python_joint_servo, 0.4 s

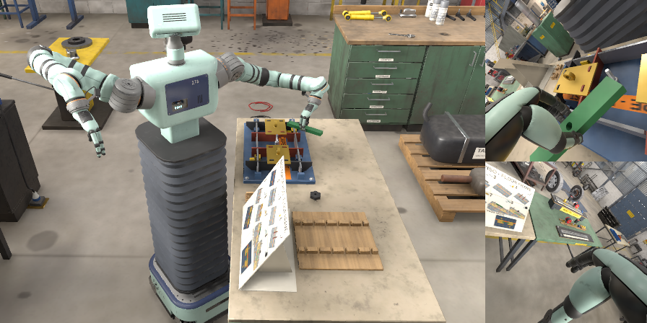R joints 73 147 -63 134 135 -61 26, 257 -428 436, 0 0 -100, 100 0 0, 81, tips 13 -10 103, 18 89 104, 3 90 105. L joints -31 55 37 91 138 -118 -54, 167 554 137, 0 1 -100, -37 93 1, 22, tips 13 -23 105, 18 -57 105, 3 -57 105. Torso joints 399. Base. Camera 1434 -708 1151, -67 48 -57, 58 82 0
right.servo_j([1.268, 2.561, -1.101, 2.334, 2.360, -1.072, 0.449])
right.gripper.move(0.081)
right.move_thumb(0.013, -0.010, 0.103)
right.move_index(0.018, 0.089, 0.104)
right.move_middle(0.003, 0.090, 0.105)
left.servo_j([-0.543, 0.952, 0.648, 1.596, 2.417, -2.062, -0.936])
left.gripper.move(0.022)
left.move_thumb(0.013, -0.023, 0.105)
left.move_index(0.018, -0.057, 0.105)
left.move_middle(0.003, -0.057, 0.105)
torso.move(0.399)
base.move(0.000, 0.000, 0.000)

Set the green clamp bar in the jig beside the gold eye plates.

right.servo_j([1.268, 2.562, -1.103, 2.333, 2.360, -1.071, 0.446])
left.servo_j([-0.606, 0.986, 0.597, 1.698, 2.528, -2.177, -1.049])
left.gripper.move(0.007)
left.move_thumb(0.019, -0.061, 0.085)
left.move_index(0.017, -0.030, 0.094)
left.move_middle(0.004, -0.043, 0.099)
